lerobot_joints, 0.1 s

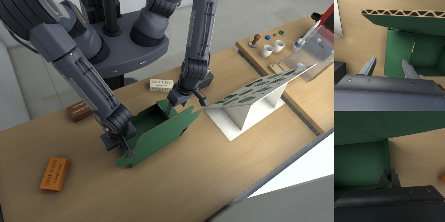R joints 3 46 3 97 -35 42 21, 492 -200 61, 0 0 -100, 9 -100 0, 9. L joints -22 44 -6 99 -15 42 35, 468 60 116, 1 -9 -100, 10 -99 9, 70. Torso joints 509. Base. Camera 766 -285 817, -37 37 -85, 51 85 15
{"right_j1.pos": 2.8, "right_j2.pos": 46.0, "right_j3.pos": 3.3, "right_j4.pos": 97.1, "right_j5.pos": -34.6, "right_j6.pos": 42.3, "right_j7.pos": 21.2, "right_grip.pos": 8, "left_j1.pos": -22.1, "left_j2.pos": 44.0, "left_j3.pos": -6.4, "left_j4.pos": 98.8, "left_j5.pos": -15.0, "left_j6.pos": 42.2, "left_j7.pos": 34.7, "left_grip.pos": 63, "t1.pos": 508.7, "forward.pos": 0.0, "left.pos": 0.0, "turn_left.pos": 0.0}

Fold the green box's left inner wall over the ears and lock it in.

{"right_j1.pos": 2.8, "right_j2.pos": 46.1, "right_j3.pos": 3.3, "right_j4.pos": 97.1, "right_j5.pos": -34.6, "right_j6.pos": 42.3, "right_j7.pos": 21.1, "right_grip.pos": 7, "left_j1.pos": -25.1, "left_j2.pos": 49.6, "left_j3.pos": -7.0, "left_j4.pos": 95.8, "left_j5.pos": -15.1, "left_j6.pos": 41.0, "left_j7.pos": 38.1, "left_grip.pos": 63, "t1.pos": 508.7, "forward.pos": 0.0, "left.pos": 0.0, "turn_left.pos": 0.0}
